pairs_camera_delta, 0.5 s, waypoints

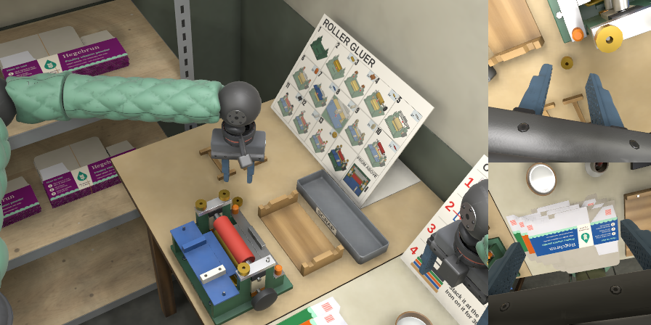R 325 207 911, -1 69 72, 49 64 -60, 110. L -13 30 1292, -1 69 72, -100 -6 4, 40. Base. Camera 1103, 1 -69 -73

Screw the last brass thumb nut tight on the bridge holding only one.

R: position x=+0 y=+0 z=+0 | L: position x=-3 y=+42 z=+95 rotation rx=+0.7 ry=-13.4 rz=-14.2 | base forward=+0 left=+0 turn_left=+0.0
